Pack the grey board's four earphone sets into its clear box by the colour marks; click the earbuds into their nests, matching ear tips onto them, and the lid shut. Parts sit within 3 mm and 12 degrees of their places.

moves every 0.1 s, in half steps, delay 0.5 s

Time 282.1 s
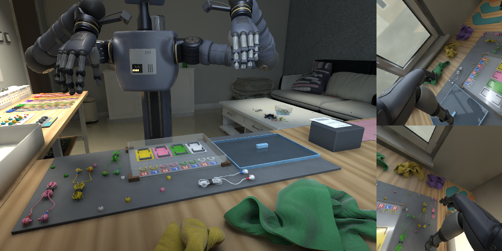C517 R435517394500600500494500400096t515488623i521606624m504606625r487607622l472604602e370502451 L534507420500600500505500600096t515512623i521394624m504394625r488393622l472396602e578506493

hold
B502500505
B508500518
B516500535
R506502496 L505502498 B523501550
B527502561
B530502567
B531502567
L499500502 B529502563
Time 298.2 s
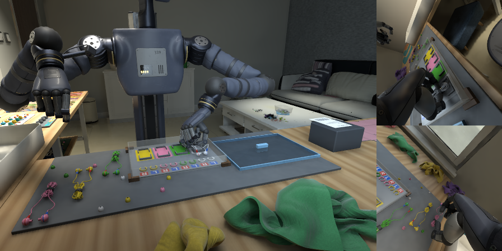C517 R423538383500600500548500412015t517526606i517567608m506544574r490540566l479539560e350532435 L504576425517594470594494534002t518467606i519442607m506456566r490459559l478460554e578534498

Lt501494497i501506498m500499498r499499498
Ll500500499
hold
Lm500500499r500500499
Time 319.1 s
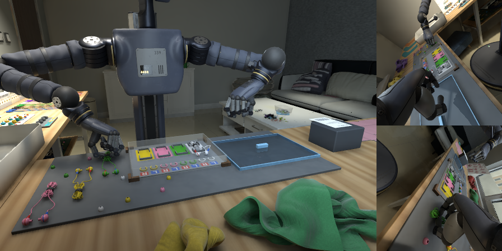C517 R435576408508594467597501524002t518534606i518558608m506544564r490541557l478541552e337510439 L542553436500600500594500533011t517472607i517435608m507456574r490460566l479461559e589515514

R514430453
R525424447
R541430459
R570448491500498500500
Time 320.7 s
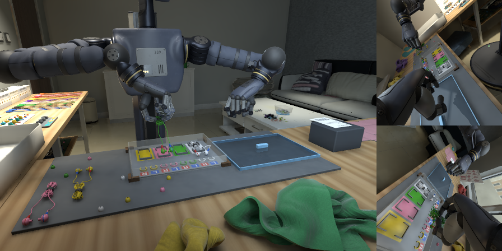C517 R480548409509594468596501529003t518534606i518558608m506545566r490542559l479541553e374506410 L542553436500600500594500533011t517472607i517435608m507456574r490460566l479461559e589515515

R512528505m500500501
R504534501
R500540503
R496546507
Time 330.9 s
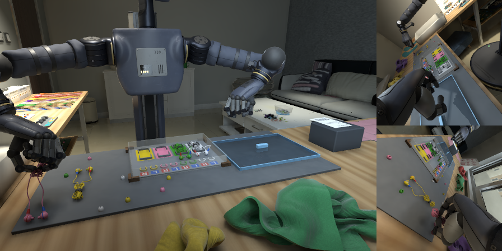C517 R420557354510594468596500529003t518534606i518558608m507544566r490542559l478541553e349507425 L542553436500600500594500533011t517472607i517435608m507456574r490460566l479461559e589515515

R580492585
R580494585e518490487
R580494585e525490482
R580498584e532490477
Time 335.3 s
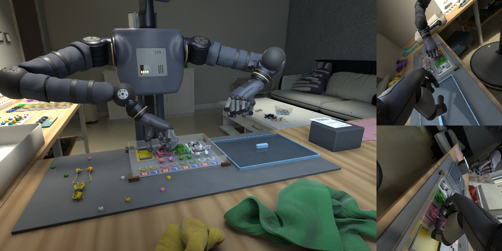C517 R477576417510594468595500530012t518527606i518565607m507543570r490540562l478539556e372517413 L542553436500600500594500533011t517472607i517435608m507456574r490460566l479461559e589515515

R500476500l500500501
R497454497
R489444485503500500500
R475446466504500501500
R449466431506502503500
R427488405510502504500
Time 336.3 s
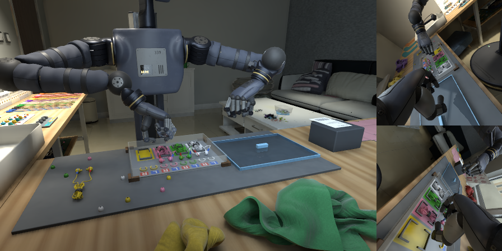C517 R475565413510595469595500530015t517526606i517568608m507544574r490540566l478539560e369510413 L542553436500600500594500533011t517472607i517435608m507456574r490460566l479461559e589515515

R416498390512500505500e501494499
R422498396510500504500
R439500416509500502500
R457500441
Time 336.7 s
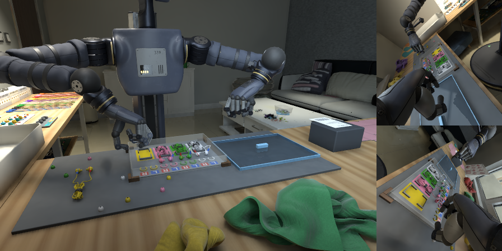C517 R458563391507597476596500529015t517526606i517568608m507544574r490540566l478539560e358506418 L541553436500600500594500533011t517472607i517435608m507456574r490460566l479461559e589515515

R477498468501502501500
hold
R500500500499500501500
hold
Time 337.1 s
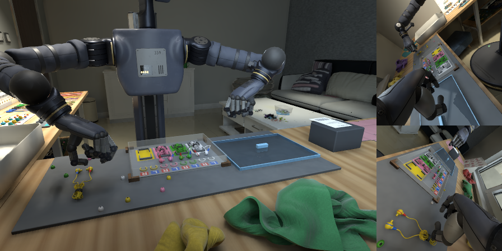C517 R440563368505599485596500529015t517526606i517568608m507544574r490540566l478539560e358506418 L542553436500600500594500533011t517472607i517435608m507456574r490460566l479461559e589515515

hold
hold
R501522501
R503546503500498500500
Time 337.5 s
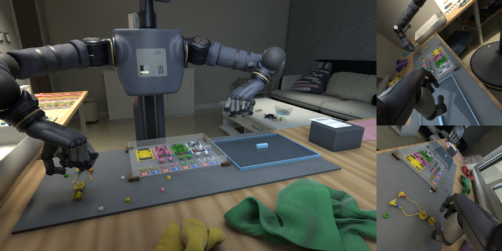C517 R434563360504599488596499528015t517526606i517568608m507544574r490540566l478539560e360507417 L542553436500600500594500533011t517472607i517435608m507456574r490460566l479461559e589515515

R503558503
R503554503500498500500
R501542501e508510497
R501530501e507508498
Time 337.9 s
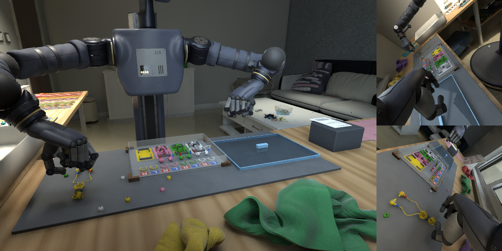C517 R434563360504599487596500528015t517526606i517568608m507544574r490540566l478539560e360507417 L542553436500600500594500533011t517472607i517435608m507456574r490460566l479461559e589515514

R500514500e503504500
R499506501
hold
hold
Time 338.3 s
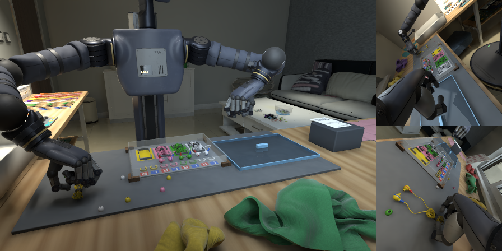C517 R434575361504599487595500530015t517526606i517568608m507544574r490540566l478539560e362512417 L542553436500600500594500533011t517472607i517435608m507456574r490460566l479461559e589515514

Rt501504500i501496500
Rt501505500
Ri501495500
Ri500496500
Ri500496500
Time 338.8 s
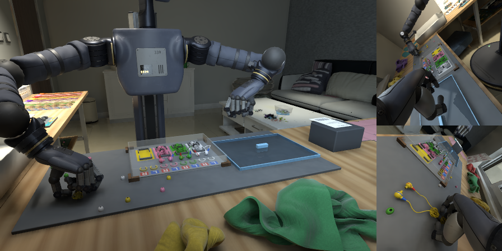C517 R435578361504599487595500530015t517526606i517568607m507544574r490540566l478539560e363512416 L542553436500600500594500533011t517472607i517435608m507456574r490460566l479461559e589515515

Rt500501500i500496500
Rt500502500i501496500
Rt500503500i501496500
Rt500501500i500500501
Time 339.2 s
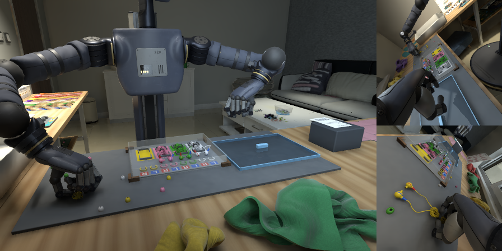C517 R434578361504599487595500530008t518531606i518564607m507544574r490540566l478539560e363512417 L542553436500600500594500533011t517472607i517435608m507456574r490460566l479461559e589515515

Rt500501499i500498499m500500499r500500499l500500499
Rt500503498i500496498m500500497r500500497l501500498
Rt501505497i501495497l501500497
Rm500500497r500500497
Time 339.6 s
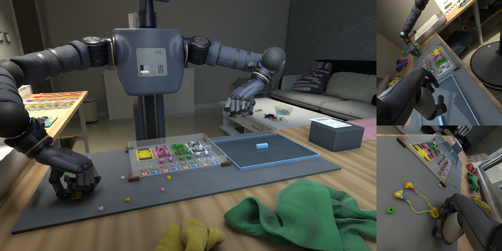C517 R434578361504599487595500530004t518532606i518560608m507544574r490540566l478539560e363512417 L542553436500600500594500533011t517472607i517435608m507456574r490460566l479461559e589515515

Rt500506498i501494498m500500497r500500497l501501497
Rm500500497r500500497
Rm500500497r500500497l501501498
Rm500500497r500501497l500500498
hold
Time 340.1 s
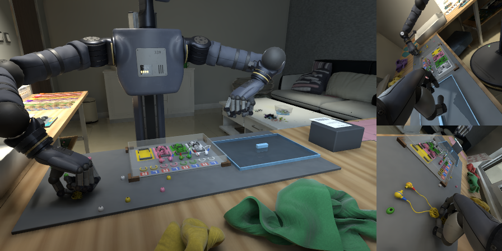C517 R434578361504599487595500530003t518534606i519558607m507544571r490540564l479539557e363512417 L542553436500600500594500533011t517472607i517435608m507456574r490460566l479461559e589515515

R500498500m500500497r500501497l500500498
R500496500
R501492499
R501490499t501507497i501494497m500501498r500501499l500501499
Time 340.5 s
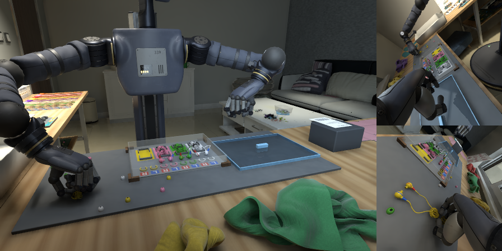C517 R434578361504599487595500530002t518534606i518558608m507544568r490540560l479540554e363512417 L542553436500600500594500533011t517472607i517435608m507456574r490460566l479461559e589515515

R500486500
R499482501
R499468507r500501499l500501499
R496454516
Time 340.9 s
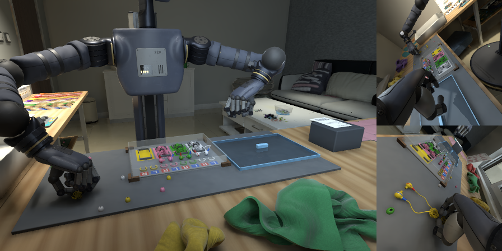C517 R434577361504599487595500530002t517534606i518558608m507544565r490541557l479540552e363512417 L542553436500600500594500533011t517472607i517435608m507456574r490460566l479461559e589515515

R491438530
R486430544
R487426556500510500500
R492430558500522500500e446464538
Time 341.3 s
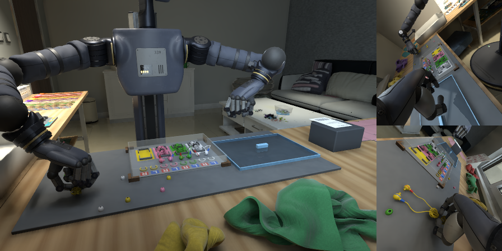C517 R434574361504599487595500530003t517534606i518558608m507545563r490542557l478541551e362511417 L542553436500600500594500533011t517472607i517435608m507456574r490460566l479461559e589515515

R506446552500544497500e452468537
R519466545500564497500e460476534
R526484537500570497500e471482525
R527490530498568496500
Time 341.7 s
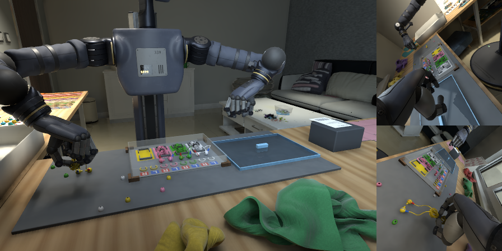C517 R432560368504599487596500529003t518534606i518558608m507545563r490542556l478542551e356506420 L542553436500600500594500533011t517472607i517435608m507456574r490460566l479461559e589515515

R527494527498568496500
R526494524498568496500t501504498i501496498m500500501l500500501e511510491
R526494524498570496500m500500502r499500502l501499502e526520478
R529494524498574496500e542516463
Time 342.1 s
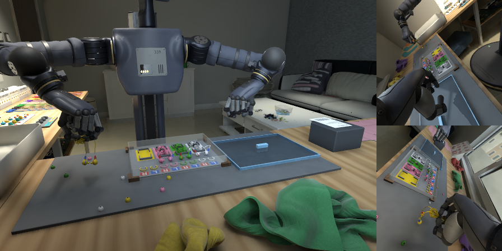C517 R434550379499599485600500493003t518534606i518558608m507545563r490542556l478542551e345500428 L542553436500600500594500533011t517472607i517435608m507456574r490460566l479461559e589515515

R529492524497578497500m500499503r500500503l501499502e560510449
R529494524496578499500e580508440
R528496523496578499500e595504438
R526498522497578500500e612502440
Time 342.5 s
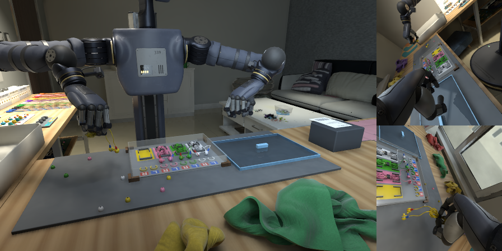C517 R439549385494599485584497446003t518534606i518558608m507545563r490542556l478542551e344499429 L542553436500600500594500533011t517472607i517435608m507456574r490460566l479461559e589515514

R525500523496578502500e621492446
R526500524497578503500e627468454
R525500523497580503500e625446465 Le500500500
R522500520496580504500e618420478
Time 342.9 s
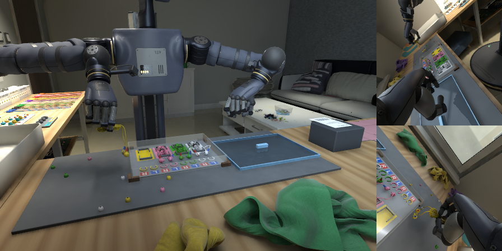C517 R445548390490599487542493410003t518534606i519558608m507544566r490542559l479540553e356502419 L542553436500600500594500533011t517472607i517435608m507456574r490460566l479461559e589515514

R521500519497578506500e617408494
R521498519499578504500e609420505
R522500520497578503500e594446510
R524502522497574503500e581468512
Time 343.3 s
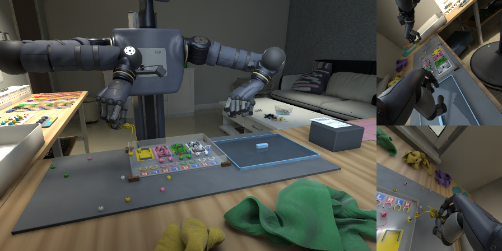C517 R451547395485599493487491401003t518534606i519558608m507544567r490542559l479540554e380499408 L542553436500600500594500533011t517472607i517435608m507456574r490460566l479461559e589515514

R524504522497566503500e569474514
R522504520499548501500e553480513
R521504519500532500500e544482514
R519508520501522501500e539484514
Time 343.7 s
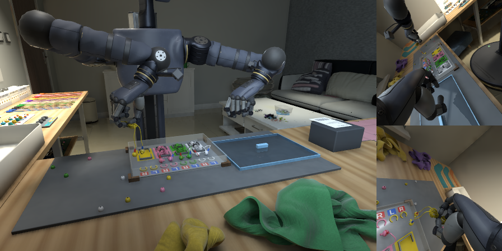C517 R455548400480598500435487425003t518534606i519558608m507544567r490542559l479540554e403483406 L542553436500600500594500533011t517472607i517435608m507456574r490460566l479461559e589515514

R518514519500516500500e539486514
R512522514500508500500e532486513
R507530507500504500500e524494509
R502534504e517512502
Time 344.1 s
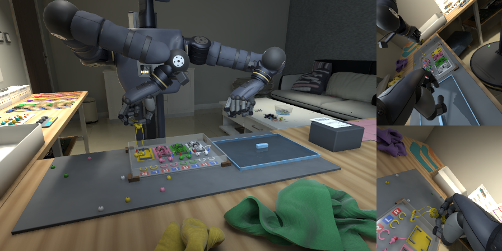C517 R460549405480598507410485458003t518534606i519558608m507544567r490542559l479540554e419477409 L542553436500600500594500533011t517472607i517435608m507456574r490460566l479461559e589515514

R499540504e510520498
R497546506
R495550512
R494550519
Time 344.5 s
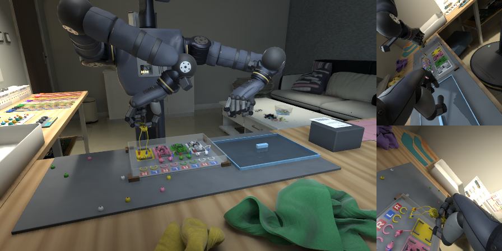C517 R464553408481598509407484468003t518534606i519558608m507544567r490542559l479540554e426474412 L542553436500600500594500533011t517472607i517435608m507456574r490460566l479461559e589515514

R494540519
R496520510
hold
hold
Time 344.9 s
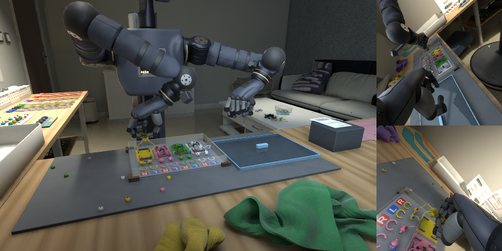C517 R463562409481598509406484468003t518534606i519558608m507544567r490542559l479540554e429477412 L542553436500600500594500533011t517472607i517435608m507456574r490460566l479461559e589515514

hold
R496518513e509504502
R494536521e522498509
R495536517e527496512
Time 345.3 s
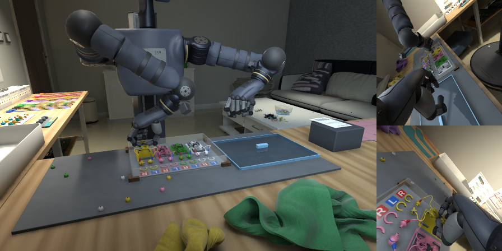C517 R462569412481598509407484468003t518534606i519558608m507544567r490542559l479540554e431482411 L542553436500600500594500533011t517472607i517435608m507456574r490460566l479461559e589515515

R497524506e517496508
R499514501e510500504
hold
hold
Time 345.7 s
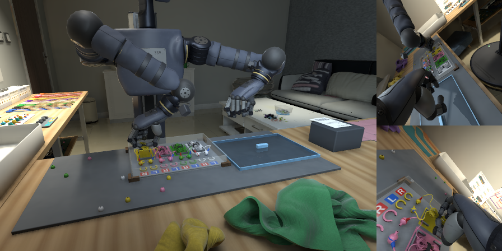C517 R462571414481598509406484468003t518534606i519558608m507544567r490542559l479540554e431483411 L542553436500600500594500533011t517472607i517435608m507456574r490460566l479461559e589515515

hold
hold
hold
hold
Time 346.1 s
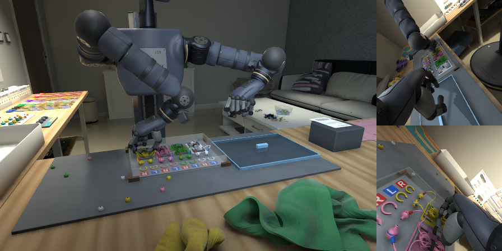C517 R461576415481598509407484468003t518534606i519558608m507544567r490542559l479540554e435482413 L542553436500600500594500533011t517472607i517435608m507456574r490460566l479461559e589515515

R500500503
R500500506e509494505
hold
hold
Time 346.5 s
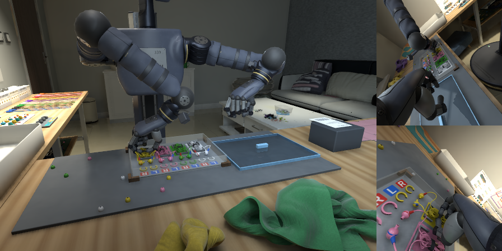C517 R461576415481598509406484468003t518534606i519558608m507544567r490542559l479540554e435482413 L542553436500600500594500533011t517472607i517435608m507456574r490460566l479461559e589515515

hold
Rt501503499
Rt500501500i500499500
Rt500499500i500501500
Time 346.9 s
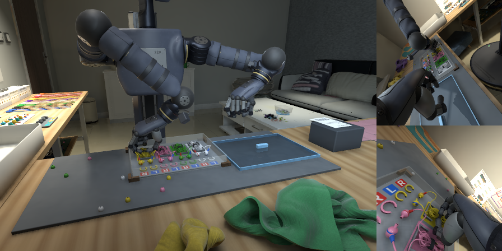C517 R462576416481598509406484468003t518534606i519558608m507544567r490542559l479540554e436482413 L542553436500600500594500533011t517472607i517435608m507456574r490460566l479461559e589515515

Rt500498500i500502500
Rt500496501i500503499
Rt500495501i500504500
Rt499497499i499505500m500500503r500499503l500500502
